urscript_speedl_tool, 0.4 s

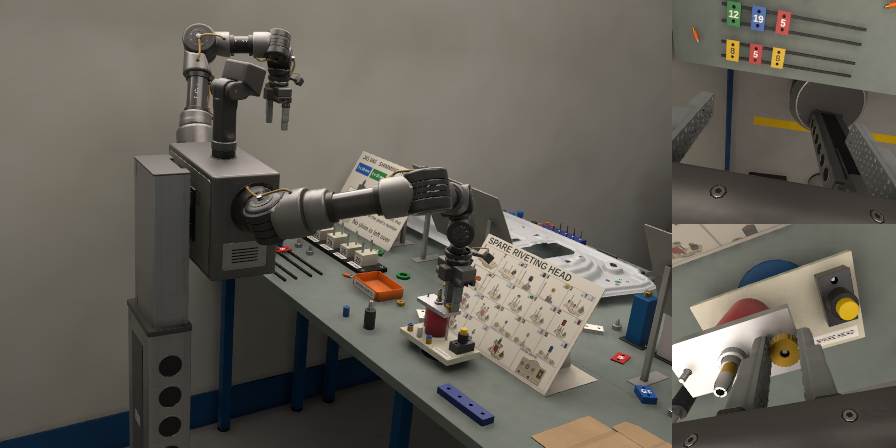R 364 818 1849, 0 100 1, 45 0 -89, 23. L -156 500 2483, 0 100 0, 48 0 -88, 110. Base. Camera 961, 2 32 95, 100 -7 0

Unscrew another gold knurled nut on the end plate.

speedl(in_tool([0.001, 0.001, 0.000, 0.00, -0.02, -2.21]), a=5) # right
rq_move(223) # right
speedl(in_tool([0.000, 0.000, 0.000, 0.00, 0.00, 0.00]), a=5) # left
rq_move(0) # left
set_base([0.000, 0.000, 0.000])
